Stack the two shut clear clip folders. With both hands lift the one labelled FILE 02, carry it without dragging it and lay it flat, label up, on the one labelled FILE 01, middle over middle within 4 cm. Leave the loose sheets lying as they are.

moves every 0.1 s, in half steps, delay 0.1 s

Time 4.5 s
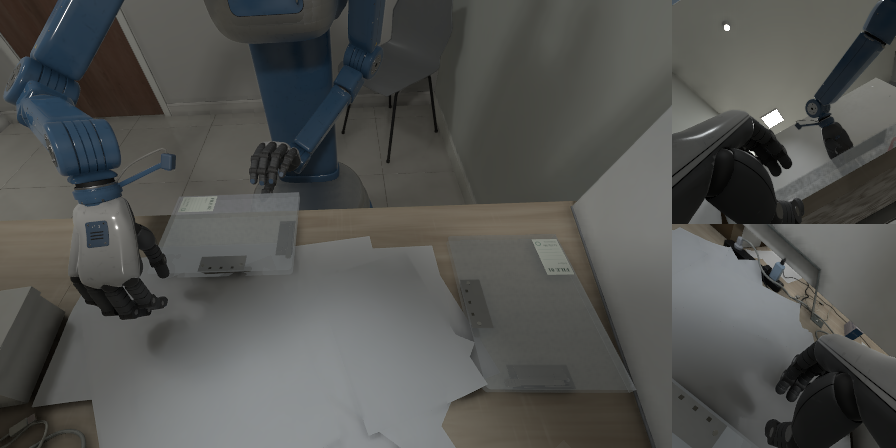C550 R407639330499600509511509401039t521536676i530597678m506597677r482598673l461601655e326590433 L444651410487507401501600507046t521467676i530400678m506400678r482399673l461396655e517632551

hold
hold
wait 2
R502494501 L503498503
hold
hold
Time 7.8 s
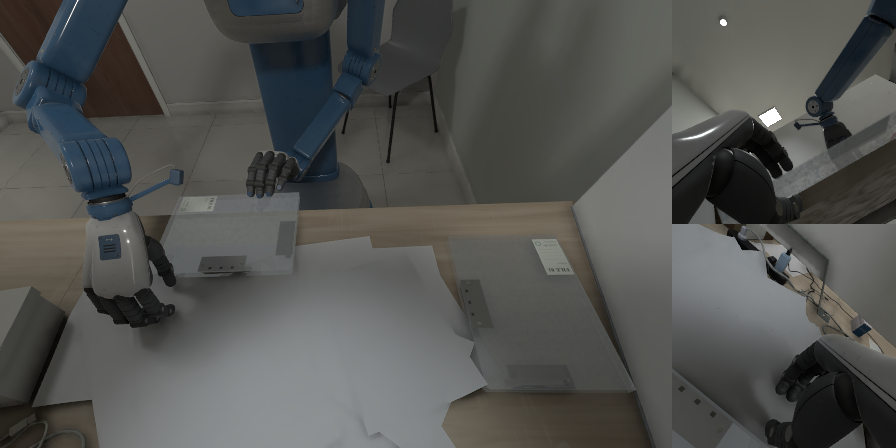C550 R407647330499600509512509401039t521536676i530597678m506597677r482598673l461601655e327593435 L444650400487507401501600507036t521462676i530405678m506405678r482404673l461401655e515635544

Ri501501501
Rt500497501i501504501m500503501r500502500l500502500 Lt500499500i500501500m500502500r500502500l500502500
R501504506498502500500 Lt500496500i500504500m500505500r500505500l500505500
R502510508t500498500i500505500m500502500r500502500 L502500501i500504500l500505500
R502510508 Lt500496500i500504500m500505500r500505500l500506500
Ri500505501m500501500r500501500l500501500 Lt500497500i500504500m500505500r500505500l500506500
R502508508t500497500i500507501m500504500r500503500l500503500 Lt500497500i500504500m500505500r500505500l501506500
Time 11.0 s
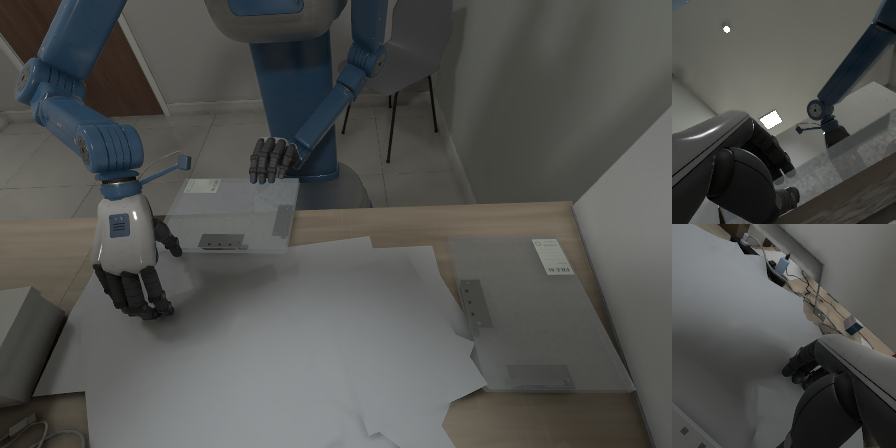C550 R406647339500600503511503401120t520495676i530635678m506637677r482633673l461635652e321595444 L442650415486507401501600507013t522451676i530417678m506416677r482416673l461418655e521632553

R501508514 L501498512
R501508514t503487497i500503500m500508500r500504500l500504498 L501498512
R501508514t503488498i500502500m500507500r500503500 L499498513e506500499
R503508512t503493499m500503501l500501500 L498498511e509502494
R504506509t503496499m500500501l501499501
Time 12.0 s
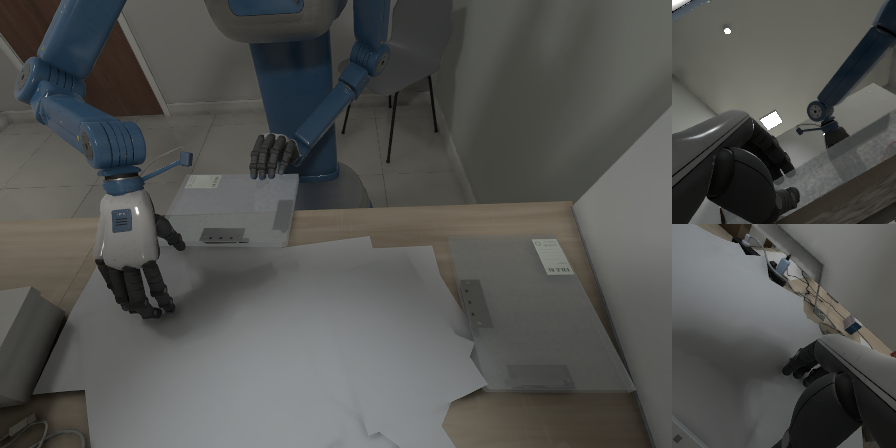C550 R406648342499600501511501401133t523489676i530639678m506647677r482639673l461639650e319595445 L442650419486507401501600507014t522451676i530417678m506416677r482416673l461418655e523631553

R503504503t499503501i500499500m500497501r500499500l500498501
R502498501t498507501i500495500m500495501r500495500l500495502
R502488500t498510500i500492499m500492500r500492500l500493503
R500470498503498497500t499512500i500491500m500489500r500490500l500492503
R495452503499496494500t500510500i500491500m500490500r500490500l500492503 Lt503476492m500506498
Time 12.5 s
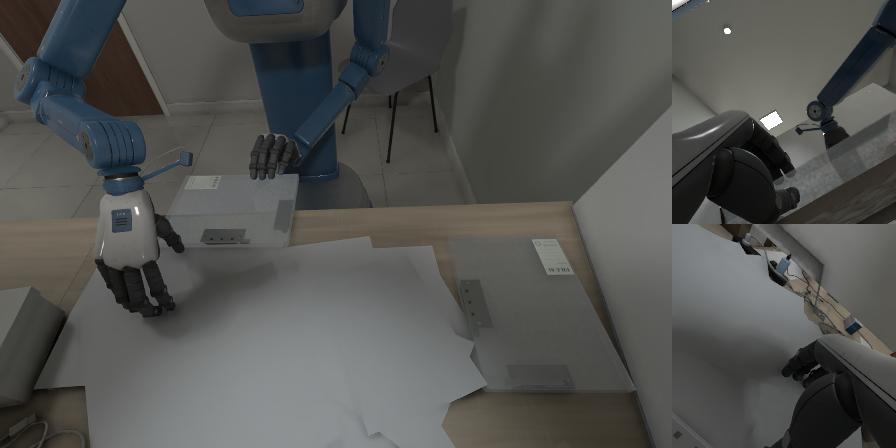C550 R406646342499600503511503401114t521499677i530631678m506638678r482633673l461633653e319594444 L442650419486507401501600507014t522452676i530417678m506416677r482417673l461418655e523631553

R484436520491490488500t500510500i500490500m500490500r500490500l500492502
R473432535486484483500t500510500i500489500m500490500r500490500l500491501e426460554
R465440543483480479500t500510500i500490500m500489500r500490500l500490500
R464452548480480478500t500510500i500490500m500489500r500489500l500490499
R465468553480480476500t500510500i500490500m500489500r500489500l500490499
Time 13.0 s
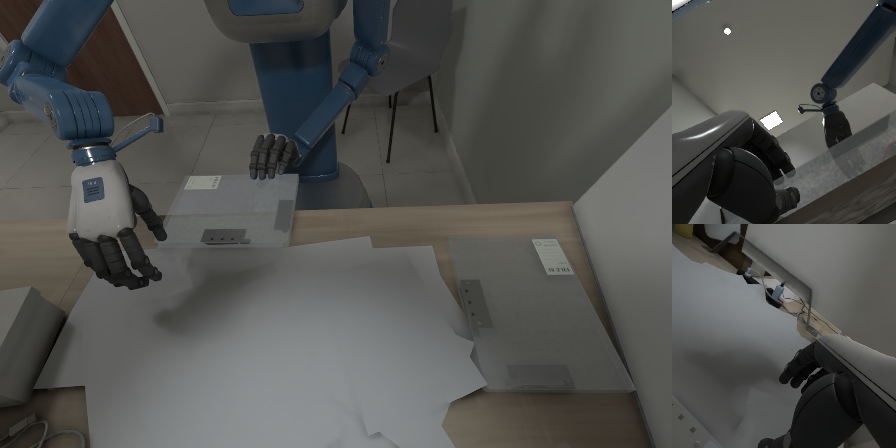C550 R400631348512599492523489403081t521515677i530615678m506621678r482616673l461616655e301584459 L442650419486507401501600507014t522452676i530417678m506416678r482417673l461418655e523631553

R468476557478480476500t500509500i500489500m500490500r500489500l500491500
R469484559478480476500t500509500i500490500m500490500r500495500l500495500
R469490561478480476500t500510500i500495500m500490500r500495500l500495500
R468496563478480476500t500499500i500499500m500499500r500496500l500497500
R470498565476480477500t500506499i500495500m500498500
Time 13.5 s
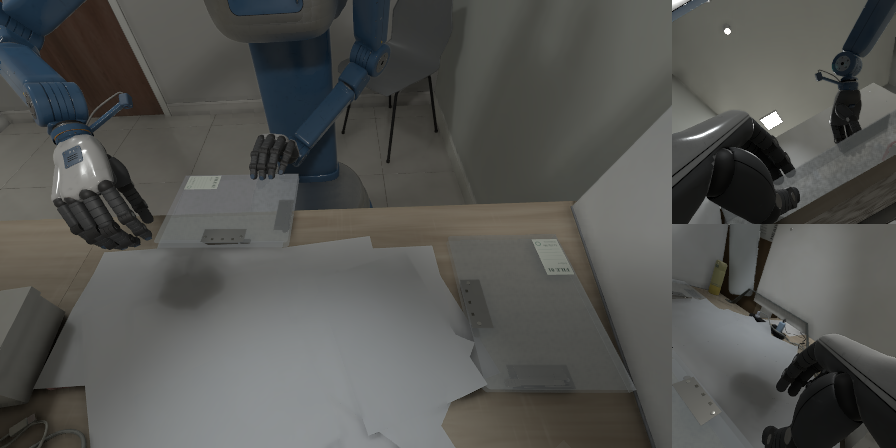C550 R393626361534591476536464414051t521530677i530601678m506605678r482603673l461605655e284568483 L442650419486507401501600507014t522452676i530417678m506416678r482417673l461418655e523631553

R470504565476482477500t500501500i500499500m500498500
R470510567477482479500t500504500m500495500
R471516568477482479500t500502500i500499500m500499500
R471518570477482479500t501511498i500494499m500498499
R471520570477482479500t499500500i500501500m500498500e490466517
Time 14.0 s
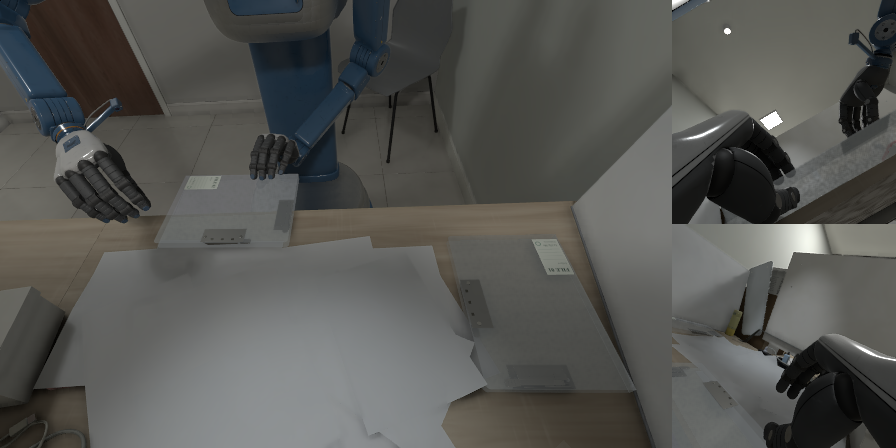C550 R386627377554575463540438432046t522534676i530599678m506602678r482601673l461604655e278555498 L442650419486507401501600507014t522452676i530417678m506416678r482417673l461418655e523631553

R471524568477484481500t499497500i500503500
R471528570477484481500
R474532572477484481500
R478534571475486481500
R482540570475488481500
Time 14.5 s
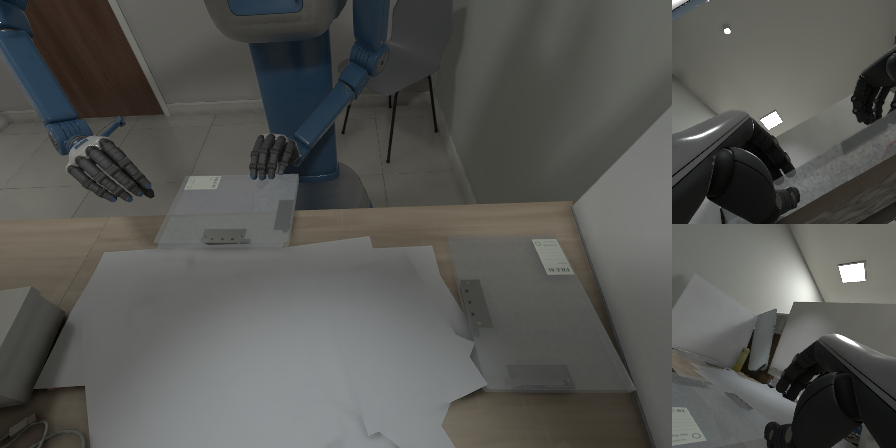C550 R378632395571555456535418454046t521533676i530600678m506600678r482601673l461604655e278556503 L442650419486507401501600507014t522452676i530417678m506416678r482417673l461418655e523631553

R488544571475488479500
R496546571475488479500
R508548568475488481500
R521548563475490481500
R534548558477490479500
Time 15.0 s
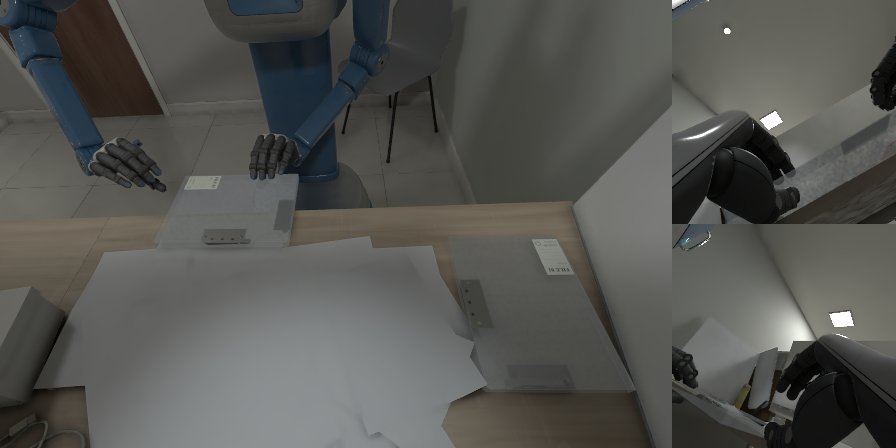C550 R377643412583530453523405479046t521533676i530600678m506600678r482601673l461604655e286576509 L442650419486507401501600507014t522452676i530417678m506416678r482417673l461418655e523631553

R546542547479488480500
R558528521487490487500
R565516497495494495500
R556506485498498500500
R542502486
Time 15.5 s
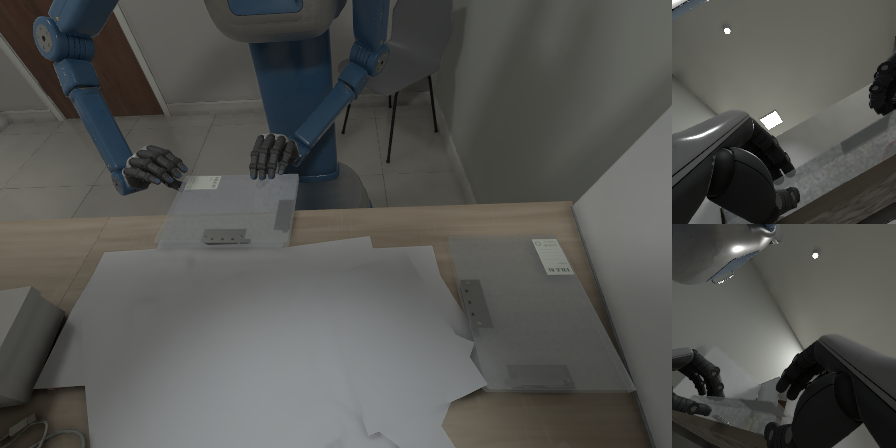C550 R391650418588513455512401493046t521533676i530600678m506600678r482601673l461604655e297594509 L442650419487507401501600507014t522452676i530417678m506416678r482417673l461418655e523631553

R521498493
R508498500
hold
R501500504500500500500t500501500i500498500m500498500r500497500l500498500
Rt500504500i500496500m500495500r500494500l500495500
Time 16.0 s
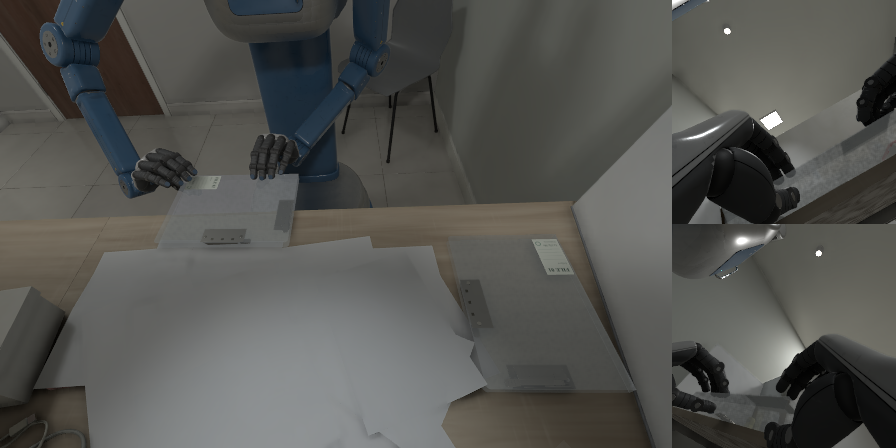C550 R394650416588514455512401493045t521533676i530600678m506600678r482600673l461603655e298595508 L442650419487507401501600507014t522452676i530417678m506416678r482417673l461418655e523631553

R502498501i500496500m500495500r500494500l500495500
Rt500503500i500496500m500495500r500494500l500495500
Rt500503500i500496500m500495500r500494500l500495500
Ri500496500m500495500r500494500l500495500
Rt500503500i500495500m500495500r500494500l500495500
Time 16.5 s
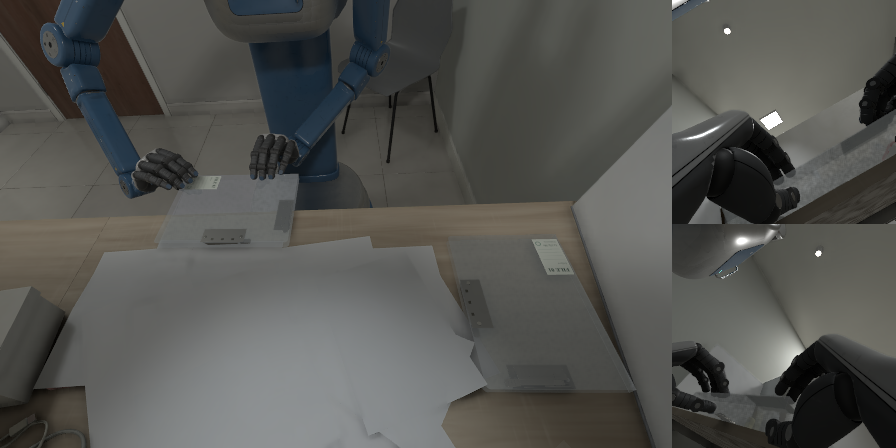C550 R394650416588514455512401493032t521538676i530593678m506591678r482589673l460594655e298595508 L442650419486507401501600507014t522452676i530417678m506416678r482417673l461418655e523631553

Rt500503500i500495500m500495500r500494500l500495500
Rt500504500i500495500m500495500r500494500l500495500
Rt500504500i500495500m500495500r500494500l501495500
Rt500504500i500495500m500495500r500494500l501495500
Rt500504500i500495500m500495500r500499499l500495500
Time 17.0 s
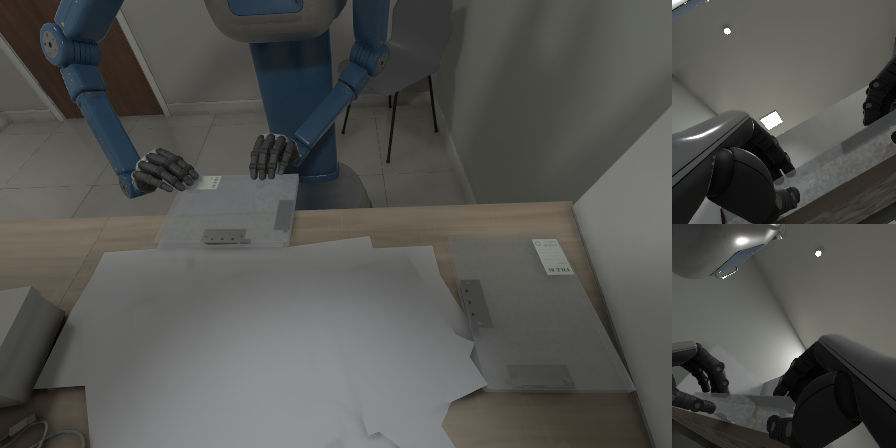C550 R394650416588514455512401493019t521543676i530585678m506583678r482581674l461586655e298595508 L442650419486507401501600507014t522452676i530417678m506416678r482417673l461418655e523631553

Rt500499500i500495500m500495500l500495500 Lt504476491l499500500
Rt500499500i500495500m500500499l500495500
Rt500502500i500499500m500498499l500496500
Rt501513497i500496498m500496498r500499500l500497500
Rt502522494i499490496m500493498r501498499
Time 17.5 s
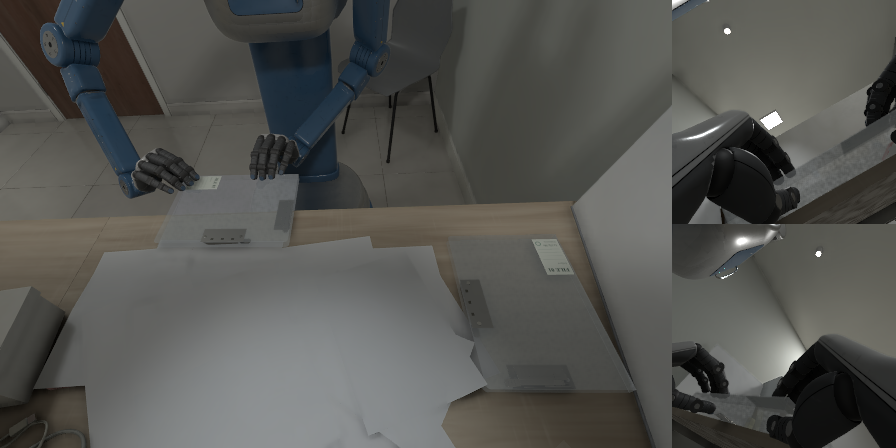C550 R394650416588514455512401493016t521544677i530581678m506582678r482582673l461579655e298595508 L442650419487507401501600507014t522452676i530417678m506416678r482417673l461418655e523631553

Rt502527491i499486494m501491496r501496499
R501496504498500500500t502525492i499486495 L501496504498500500500
R500486508490500500500t502525492i499486495m501490496 L500490508488500501500
R499474515482500500500 L501478512482500502500
R501458514485500499500r500497499 L501460512486500501500
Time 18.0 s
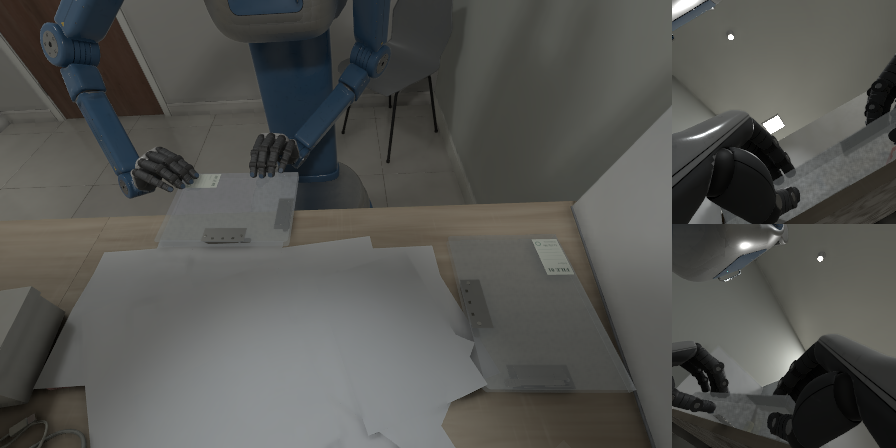C550 R394647418588511454512401500013t523547676i529582678m506581678r483580672l461578655e298595509 L442648420486500401501600500013t522451676i530417679m506416678r482417673l460418655e523632551

R500448510i499484494r500497499 L500446508
R501446506 L501444506t503477493i499516494m500507497l501502500
R501454506 L501454504
R502472501 L502472501
hold
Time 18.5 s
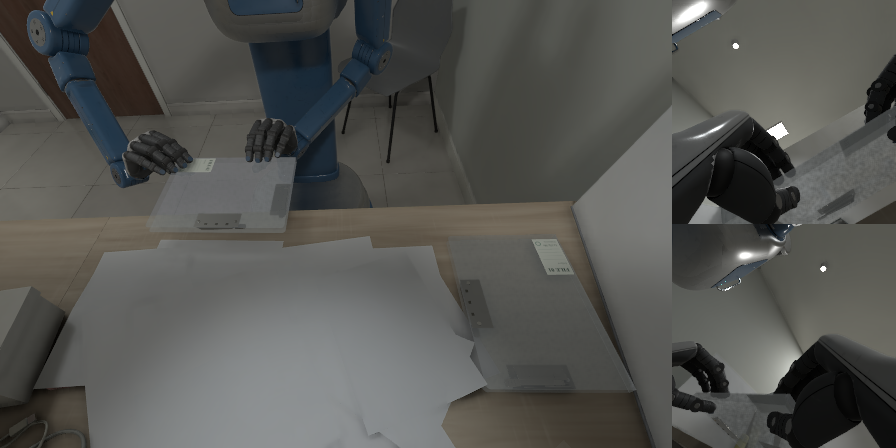C550 R394636419588510454512401503013t523547676i529582678m506581678r482579672l461578655e292587510 L441637421486499401502600498013t522451676i530417679m505416678r482417673l461418655e525630555

hold
L500496502
R504498501t499524492 L502496501
R514494497e500502492 L513492495
R527490492 L528490487
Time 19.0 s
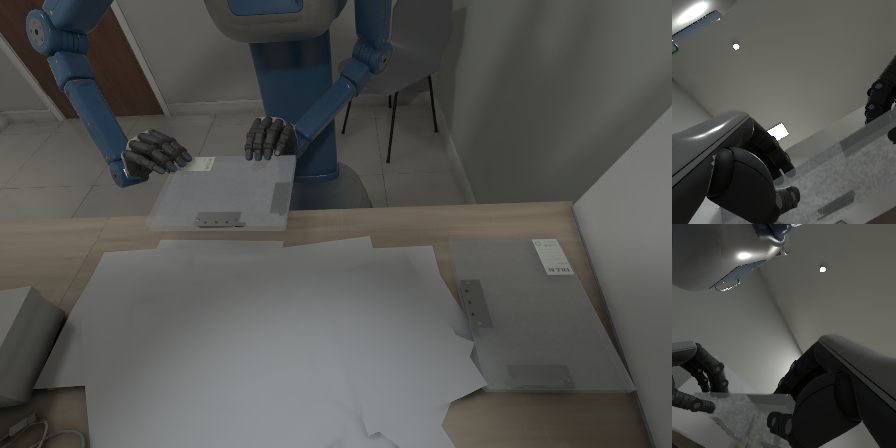C550 R395636418588509454512401503013t523547676i529582678m506581678r482579672l461578655e293588509 L442636421486498401502600498013t522451676i530417679m505416678r482417673l461418655e526630555

R543484484500500502500 L543484482
R557482479 L556480477500498500500
R571476471502502501500 L573476469501500498500
R584474466504502501500 L584474462t502477492e559496490
R592474464505502503500 L591474460501500498500e565494487
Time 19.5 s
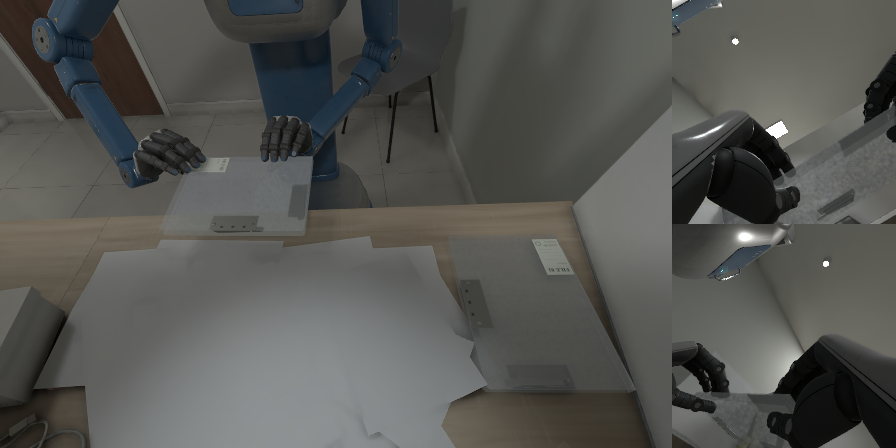C550 R411631411588511454512401500013t523547676i529582678m506580678r482578672l461578655e297594506 L458631413485500401504600500013t523451676i530416679m505417678r482417673l461418655e537629554

R592474464505504503500t498524492m500490495 L593474460503500497500
R592474464507504503500 L595474457503500497500
R595474465509504504500 L595476457504500499500
R597476465509504504500 L597478457504502499500
R597478465509504504500 L599478456506502499500
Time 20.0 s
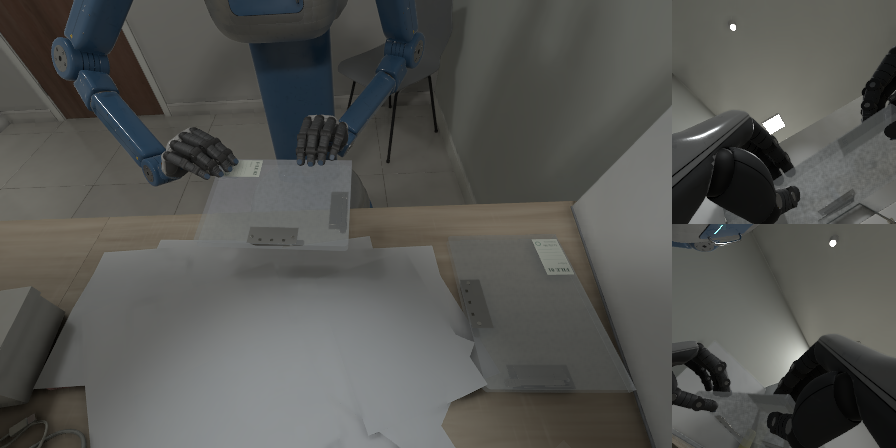C550 R435626400586516452515401493013t523546676i529582678m505580678r483578672l461578655e307605500 L482626401482506402506600505013t523450676i530416679m505417678r483418673l461419655e556625552

R598478463509506504500 L600478454506500499500
R600480462509506504500 L600480454506500501500t500478492i499518493m501507496r500503499
R600480464511506504500 L602480453506500501500e566476476
R600480462512504506500 L602482453508500498500
R600482462512504506500t497524492i500484494m501491496 L602482453508502498500
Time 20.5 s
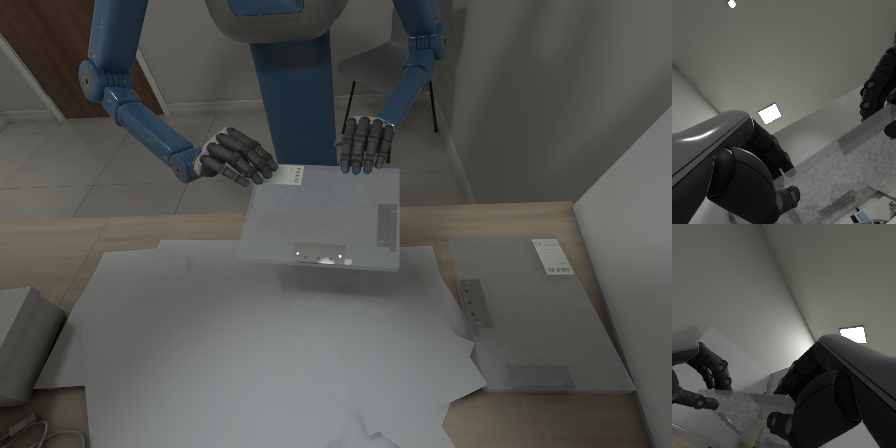C550 R461622389584523451517403483013t523546676i529582678m505580678r483578672l461578655e323618492 L509621389478514403507599513013t523450675i530416679m506417678r482418673l461419655e575618546

R598484463511506504500 L602484451508502498500
R598486463511506504500 L602486451508500498500
R598488463511506504500t496525492r500500501 L602486451508500498500
R598488463511504504500 L602488451508500498500
R598488461509504504500 L602488451506500499500
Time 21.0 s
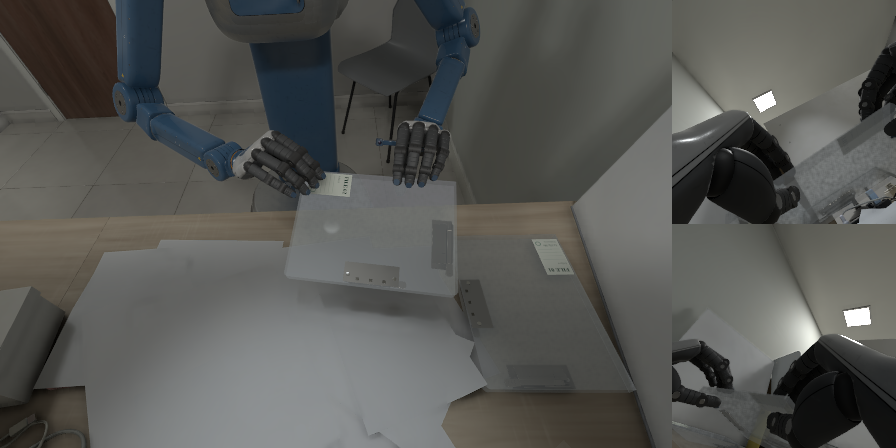C550 R488619378582530451518406472013t523546677i529581678m506580678r483578672l461578655e347630483 L535618376474522406509597521013t523451675i530416678m506417678r482418673l461419655e594607537

R596490461509504504500r500499500 L600490452506500499500e562454457
R594492462509506502500 L598492452508500498500
R592494462509504502500 L596492453508500498500
R592494462507504503500 L596492453505500497500t499479493
R589496461507504503500 L594494453503498497500
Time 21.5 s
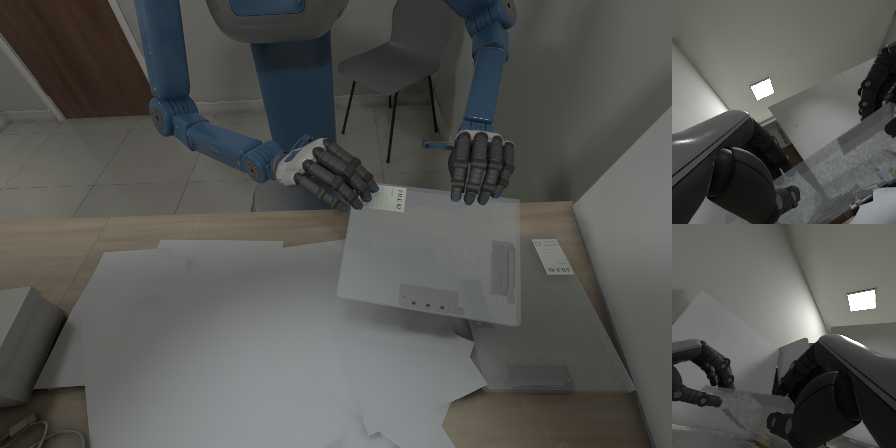C550 R514618367580535451518408464013t523546677i530581678m506580678r483577673l461578655e375636475 L560617363471529409510596527013t523450675i530416679m506417678r482418673l461419655e611593525

R588500463506504501500 L592496454503498497500
R585500461504504501500 L590498456505498497500
R582500464504502501500 L586498457503498497500
R573502469502502501500 L578502463502498500500
R562502473502502501500t495525491r500499499 L566502468501498498500
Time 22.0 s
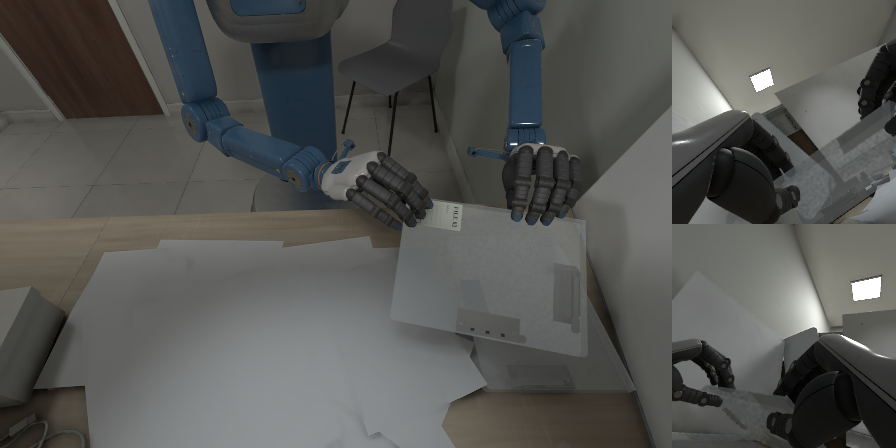C550 R537619356579537450516410459013t523546677i530581678m506580678r483577673l461578655e400635468 L584618351470533410511594531013t523451675i530416678m506417678r482418673l461419655e619583513

R548502478e551484472 L554502475
R537500483e536484469 L543500482
R526504488e525488476 L532500486
R517502492e518490481 L522498491t497479493
Re507494488
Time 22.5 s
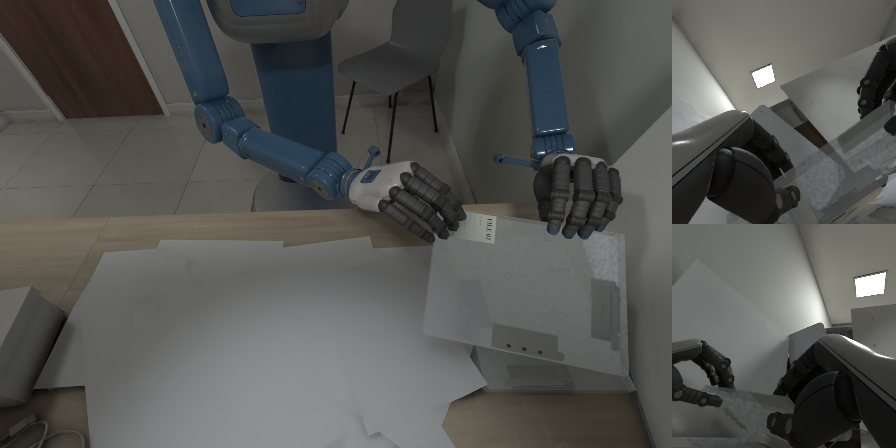C550 R548620351578537450516410458013t523546677i530581678m506580678r482577672l461578655e410631462 L594619345470534411512594532013t523451676i530416678m506417678r482418673l461419655e620581507

hold
L499496502500498500500
R492498502
hold
R494500501t494525491i500485495r500500501 L500500502
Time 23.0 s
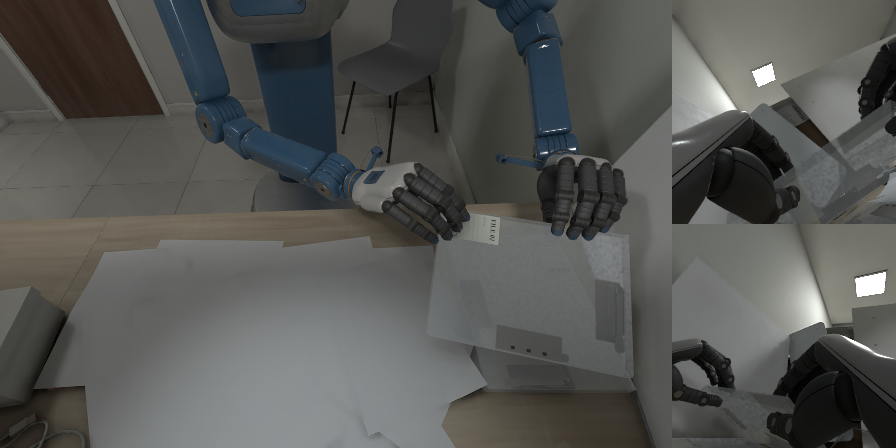C550 R549620351578537450516410458013t523546677i530581678m506580678r482577672l461578655e410631462 L595619345470534411511594532013t523451676i530416678m506417678r482418673l461419655e620580507

R500504502 L506502501
R509508502 L515506501
R511516502t493525491r500498499 L517514502
R509522502e499490478 L513522503
R502528501500498502500 L506528501
